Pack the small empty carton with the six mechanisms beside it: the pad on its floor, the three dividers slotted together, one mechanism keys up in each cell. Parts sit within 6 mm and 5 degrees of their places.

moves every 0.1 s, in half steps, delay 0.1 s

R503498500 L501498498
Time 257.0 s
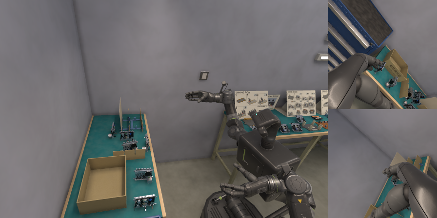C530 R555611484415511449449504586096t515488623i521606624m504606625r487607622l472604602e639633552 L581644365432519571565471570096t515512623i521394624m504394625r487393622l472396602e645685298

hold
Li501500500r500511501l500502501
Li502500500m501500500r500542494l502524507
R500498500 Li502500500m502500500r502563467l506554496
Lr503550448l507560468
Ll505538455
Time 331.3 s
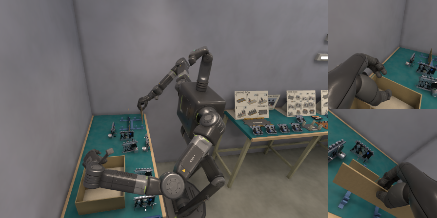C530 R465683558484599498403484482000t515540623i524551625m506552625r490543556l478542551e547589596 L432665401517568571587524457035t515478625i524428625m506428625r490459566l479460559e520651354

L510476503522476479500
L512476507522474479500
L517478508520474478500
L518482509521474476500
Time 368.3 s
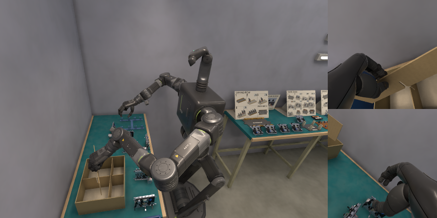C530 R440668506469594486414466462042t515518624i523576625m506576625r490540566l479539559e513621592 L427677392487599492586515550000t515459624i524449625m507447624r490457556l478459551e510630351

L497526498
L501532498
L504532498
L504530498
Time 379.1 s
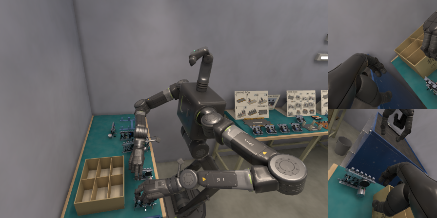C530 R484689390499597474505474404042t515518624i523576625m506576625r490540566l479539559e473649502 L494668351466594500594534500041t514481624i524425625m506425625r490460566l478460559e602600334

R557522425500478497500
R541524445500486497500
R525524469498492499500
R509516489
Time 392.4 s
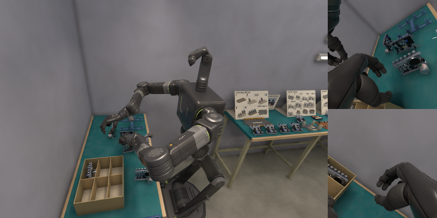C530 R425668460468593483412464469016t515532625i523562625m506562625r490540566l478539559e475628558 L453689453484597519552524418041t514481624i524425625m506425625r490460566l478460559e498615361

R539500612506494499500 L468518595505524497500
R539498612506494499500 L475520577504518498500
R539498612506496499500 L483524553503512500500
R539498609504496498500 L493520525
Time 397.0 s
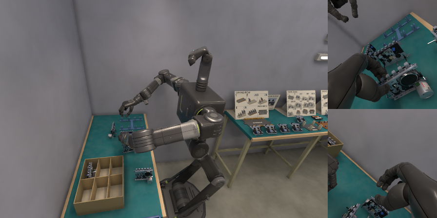C530 R439668506469594486414466461016t515532625i523562625m506562625r490540566l478539559e511615592 L448706473489597524538526411010t515466624i524442625m507439626r490459557l478459551e488619384

R503496490e498510499 Li497512495r500498499
R501496488500498500500e498514499
R501498488500498500500e500522497
R500496490e501522498
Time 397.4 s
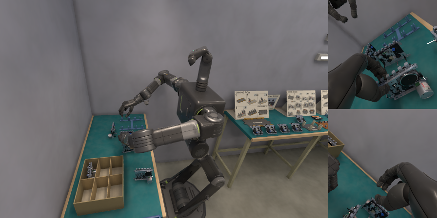C530 R439668505469594486415466460016t515532625i523562625m506562625r490540566l478539559e510618591 L448706473489597524538526411010t515466624i524442625m507439626r490457556l478458551e488619384

R503496492500498500500e506522499
Re507520501
R502498497e509522502
R503498500e512524501
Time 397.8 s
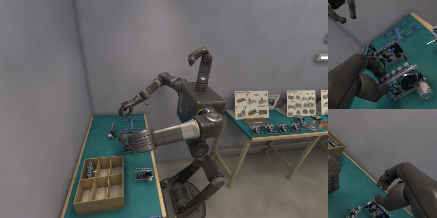C530 R439668504469594485415466459016t515532625i523562625m506562625r490540566l478539559e511622591 L448706473489597524538526411010t515466624i524442625m507439626r490457555l478458551e488619384

R502498504e514524501
R502498507500502500500e514520501
R502498507e514518501
R502498507500502500500e514516501
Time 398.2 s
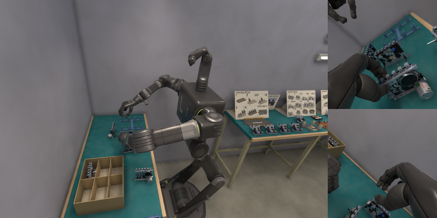C530 R439668505469594485415466460016t515532625i523562625m506562625r490540566l478539559e514627591 L448706473489597524538526411010t515466624i524442625m507439626r490457555l478458551e488619384

R502500507500504500500e512512501
R501498506e507508501
hold
hold
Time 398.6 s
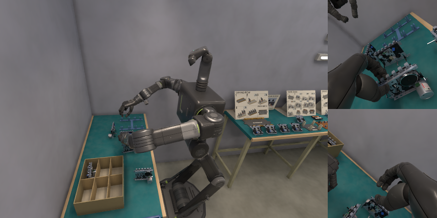C530 R439668506469594486414466462016t515532625i523562625m506562625r490540566l478539559e515629591 L448706473489597524538526411010t515466624i524442625m507439626r490457555l478458551e488619384

hold
R506506499500492500500t500496500i500503500m500503500 L503474500t504478492i498511496m499516492
R508512499502482501500t500491500i500509500m500509500 L501448498501498498500
R510520500503474500500t500487500i500512500m500513501 L501414496501490498500
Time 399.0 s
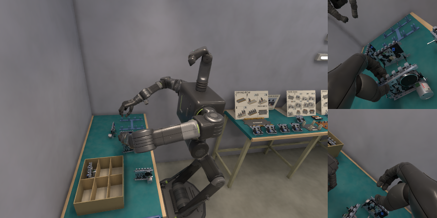C530 R440669507470594485415466459019t515530625i523564625m506564625r490540566l478539559e516627592 L448703473489597524538526411010t515466624i524442625m507439626r490457555l478458551e488616383

R510522500503468500500 L503396490501480498500
R510524500502464497500m500505500 L505390471501470498500e531492422
R508524499502460497500 L504396450501464498500e538500416
R508522499503460500500 L504418427501460498500e544508418
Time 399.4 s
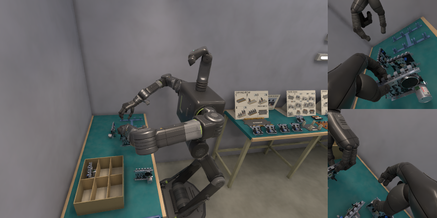C530 R441674507475595480427468440042t515518625i523575625m506575626r490540566l478539559e517623593 L448684470486597522551526418011t515466624i524443625m508439626r490457555l478458551e493613369

R507522501502460501500 L507442411503460500500e550510420
R506520502503462500500 L506468403503460500500e555516424
R507520501501462498500 L505484400501460498500e555520434
R508520499501460498500 L505494400501460498500e557518438
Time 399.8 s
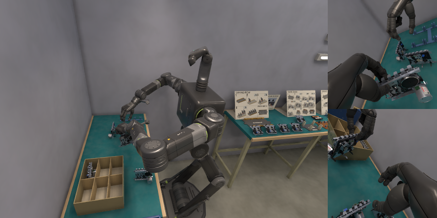C530 R443679507481595476445470422042t515518625i523575625m506576625r490540566l478539559e515622592 L448674452481596519572527436011t515466624i524443625m508439626r490457555l478458551e504616353

R507522498503458500500 L507498401501460498500
R507520498503458500500 L506498403501460498500
R508520496503460500500 L506498403501460498500
R508520499503460500500 L504498401501458498500
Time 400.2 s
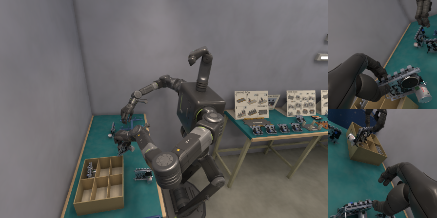C530 R444683507489596473469471410042t515518625i523575625m506576625r490540566l478539559e512629590 L449673432477596514587527459011t515466624i524443625m508439626r490457555l478458551e516620343

R508522499503460500500 L505500400501458498500e554502461
R507522498504460498500 L507498398501460498500i498510496m497517491e554496464
R507524498502460497500 L506498395501460498500e554494467
R507526498501462498500 L504498391503460500500e558496469
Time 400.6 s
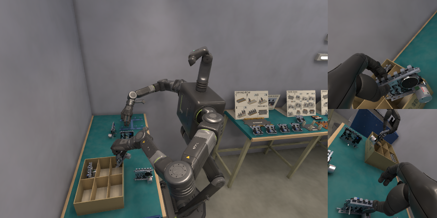C530 R445688507497596473494473404042t515518625i523575625m506576625r490540566l478539559e507637585 L450673412474596508595527485010t515467624i524442625m506440626r490457555l478458551e527620336

R507526498503466500500 L504500388503460500500m501514492e558496472
R506526499503474500500 L506498390501464498500e555490475
R506524499503484500500 L505498397501468498500
R503516500 L505502420501476498500
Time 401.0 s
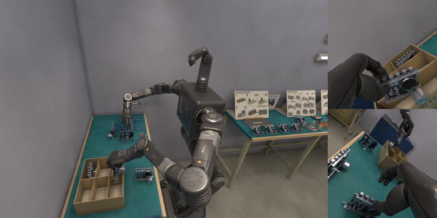C530 R447694507504597474515474405042t515518625i523575625m506576625r490540566l478539559e503642580 L450674390474596503596526511010t517467624i524443625m507439626r490457555l478458551e539618330

L503504444500484500500t502477491i498509497m498516492
R502498501500500500500 L502502471500492500500
hold
hold
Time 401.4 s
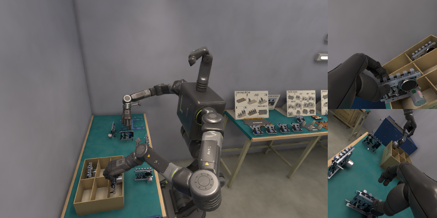C530 R447695507504597475516474405042t515518625i523575625m506576625r490540566l478539559e502642580 L451675379474596501594525521010t516467624i524443625m506440626r490457555l478458551e542618329

hold
hold
hold
R500500500 L502498501
hold
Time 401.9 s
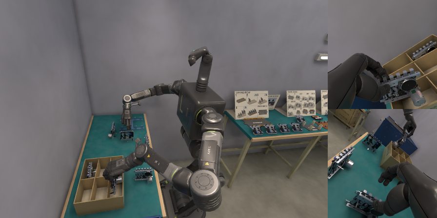C530 R447695507504597475516474405042t515518625i523575625m506576625r490540566l478539559e502642580 L451675380474597501594525521010t516466624i524443625m506440626r490457555l478458551e542618329

hold
Lt501477492
hold
hold
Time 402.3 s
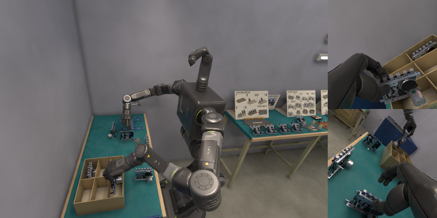C530 R447696507504597475516474405042t515518625i523575625m506576625r490540566l478539559e502642579 L451675380474597501594525521010t516467624i524443625m506440626r490457555l478458551e542618329

R506508502t500508500i500495500m500495500 L503482500506500502500
R510522503 L501468498513500506500
R512534504500502500500t500507500i500495500m500495500 L502454494522500507500
R510540503t500506500i500495500m500495500 L502458494528502510500
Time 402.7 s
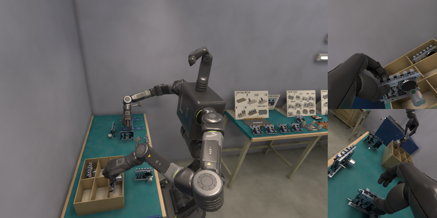C530 R448700507504597475516474405030t515525625i523570625m506571625r490540566l478539559e503643579 L451670380471595508594526523010t516467625i524443625m506440626r490457555l478458551e546617328

R508536503t500505500i500495500m500495500 L502488491530502511500
R504528501t500505500i500495500m500495500 L501524493527500511500
R502516501t500505500i500495500m500495500 L502540494522500507500
R500506500t500505500i500495500m500495500 L502534497515500504500
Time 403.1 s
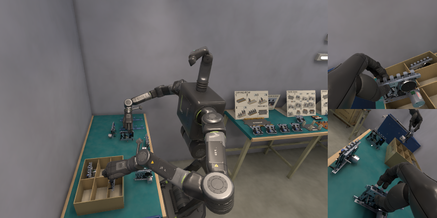C530 R449706508504597474516474405018t515532625i523564626m506564625r490540566l478539559e504646578 L450672379465590526592528527010t515467625i523443625m506439626r490457555l478458551e552619327

Rt500506500i500494500m500495500 L503518500508500503500
Rt500506500i500494500m500495500
Rt500503499i500498500m500499500
Rt501512496i499495498m500496498r500500499l500500499
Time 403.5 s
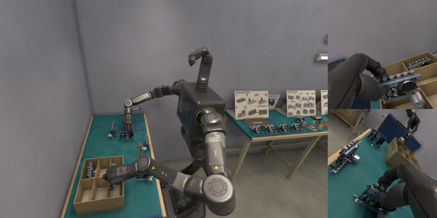C530 R449706508504597475516474405012t515533626i524560626m506561626r490540566l478539559e504646578 L451674379464589528592528528010t515467625i523443625m506439626r490457555l478458551e553620327

Rt502521492i498491496m500492496r500500497l500500497
Rt503526489i498488495m499489494l501500497 L500500500503498500500
Rr500500497 L498504499507496498500
Ri498486495m499488495r500500497l501501498 L498510499510496497500t501477491
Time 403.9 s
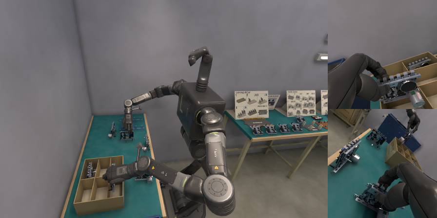C530 R449706508504597475516474405009t515536624i524560626m506560625r490540563l479539557e504646578 L450675379464588530591527530010t515467625i523443625m506439626r490457555l478458551e553620327

Rl501501498 L500518500
Rr500500497l500500498 L502526501e493506502
Rr500500497l500500498 L502530501
L502532501
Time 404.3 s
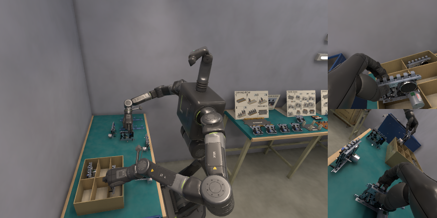C530 R449706508504597475516474405009t515536624i524560626m506560625r490540559l479540554e504646578 L450680379464588532591526531010t514466624i523443625m506439626r490457555l478458551e551622327

Rr500501498l500501498 L503534500
L503526500
L503512500
Rr499501499l500501499 L502502501
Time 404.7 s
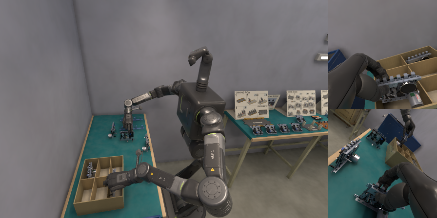C530 R449706508504597475516474405009t515536624i524560626m506560625r490541558l479541552e504646578 L450686379464588532591526531010t514466624i523443625m506439626r490457555l478458551e551625328

L500498500500498500500
hold
Rr500501499
L503500500
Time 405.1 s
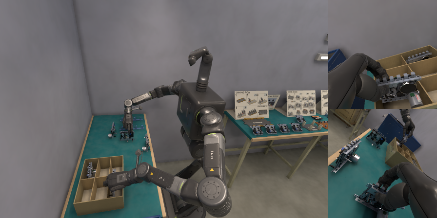C530 R449706508504597475516474405009t515536624i524560626m506560625r490542557l478542551e504646578 L450686379464588531591526532010t514466624i523443625m506439626r490457555l478458551e551625328

L503512500t504478491m500516491
L504528501503496500500
L506546502503492500500
L506560502504490501500
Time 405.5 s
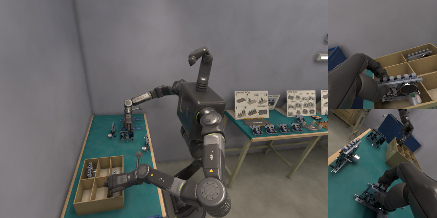C530 R449706508504597475516474405009t515536624i524560626m506560625r490542556l478542551e504646578 L451693379463588531590525535010t514466624i524443625m508439626r490457555l478458551e550628329

L506562502
L503554500503496500500
L503538500t504478492m497517490e491518508
L503524500
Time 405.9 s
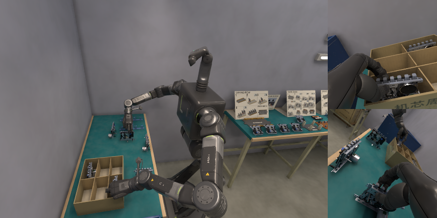C530 R449706508504597475516474405009t515536624i524560626m506560625r490542556l478542551e504646578 L451703380463587532589524538010t514466624i524443625m507439626r490457555l478458551e549635331

L500510500
hold
Lm500515492
hold
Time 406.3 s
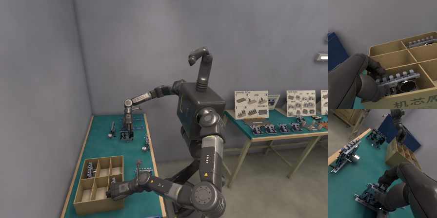C530 R449706508504597475516474405009t515536624i524560626m506560625r490542556l478542551e504646578 L451704380463587532589524538010t515467624i523443625m504440625r490457555l478458551e548635331

hold
L503498500
L501496498499502502500
L500496497498510503500
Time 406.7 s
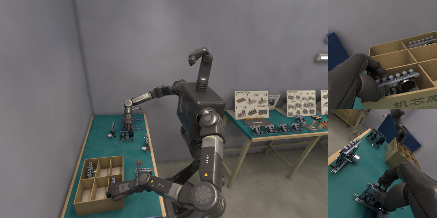C530 R449706508504597475516474405009t515536624i524560626m506560625r490542556l478542551e504646578 L451704380463587532589525538010t515467624i523443625m504440625r490457555l478458551e549635331

L501498496499518504500
L501500496499516504500
L501500498
L500500500
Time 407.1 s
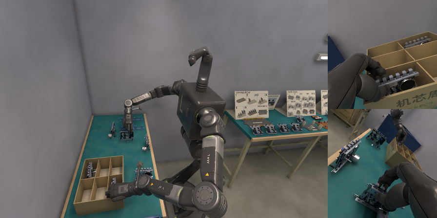C530 R449706508504597475516474405009t515536624i524560626m506560625r490542556l478542551e504646578 L451704379464587534592527529010t516467624i523443625m504440625r490457555l478458551e550635331

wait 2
Lt501483494i499507497m501511495
Lt500494498i500502499m501504498
Lt500501500i500499500m500499500
Lt500501500m499499500
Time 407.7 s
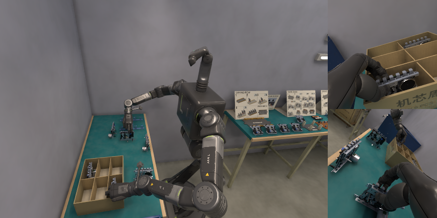C530 R449706508504597475516474405009t515536624i524560626m506560625r490542556l478542551e504646578 L451704379464587534592527529011t516467624i524442625m504439625r490457555l478458551e549635331

L502500501t500502500i499499500m499498500
Lt500502500i500499500
Lm500499500
Lt500503500m500501500
